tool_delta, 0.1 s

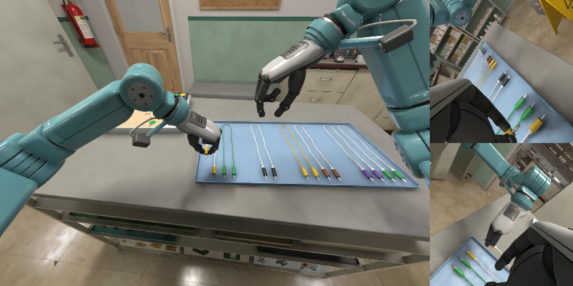R 130 174 294, 0 100 -2, -100 0 0, 10, tips 15 29 124, 15 65 126, 7 43 74. L -24 297 285, 1 98 22, -100 0 3, 1, tips 15 -35 124, 16 -56 126, 6 -45 63. Base. Head 0 43. Camera 389, 0 68 73, 100 0 0

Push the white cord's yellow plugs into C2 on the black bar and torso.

R486528496500498500499t499500500i500500500m500500500 L476493479500472499499t501490497i502509496m500500500 B500500500 E501500
